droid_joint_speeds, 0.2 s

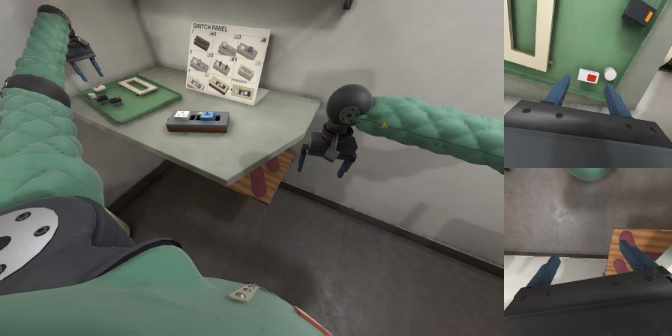R joints 85 34 -82 130 -89 97 -96, 531 -13 807, -2 -1 -100, -21 98 0, 110. L joints 83 69 -45 29 54 -106 36, 615 1111 886, 0 -1 -100, -99 13 0, 64. Torso joints 441. Base. Camera 132 38 1198, 61 27 -74, 41 -91 0

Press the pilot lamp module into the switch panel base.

[0.00, 0.00, 0.00, 0.00, 0.00, 0.00, 0.00, 0.00, 0.01, -0.02, 0.00, -0.07, -0.03, 0.05, -0.03, 0.42, 0.000, 0.000, 0.000, 0.00]
